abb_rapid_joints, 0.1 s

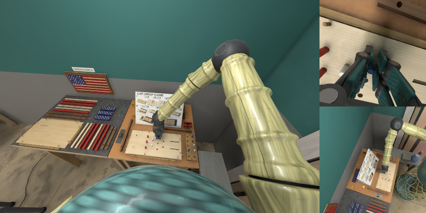R joints 109 -3 36 111 -85 -33 97, 554 91 895, 0 0 -100, 6 -100 0, 10. Torso joints 834. Base. Camera 129 12 1684, 69 11 -72, 16 -99 0
MoveAbsJ [109.4,-2.6,36.2,110.5,-85.4,-33.0,97.3], vmax, fine, tool0;
g_MoveTo 10.5;
Set_torso [834.0];
Set_base [0.0,0.0,0.0];

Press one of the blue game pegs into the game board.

MoveAbsJ [108.1,-2.6,36.0,109.9,-86.9,-33.0,98.2], vmax, fine, tool0;
g_MoveTo 0.0;
Set_torso [836.6];
Set_base [0.2,0.0,0.0];
